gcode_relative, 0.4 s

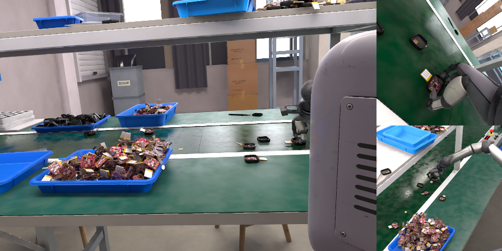R 488 -566 3, 0 0 -100, 72 -69 0, 26, tips 13 13 91, 13 66 91, 5 38 53, -8 36 47. Camera -17 303 291, 76 -61 -22, -64 -77 -7

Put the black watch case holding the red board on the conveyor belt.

G91 G1 X-0.7 Y-0.4 Z0.8 A0.0 B0.0 C0.0 S27.6
M100 (thumb) -1.2 -8.4 1.5
M100 (index) -0.9 7.9 1.7
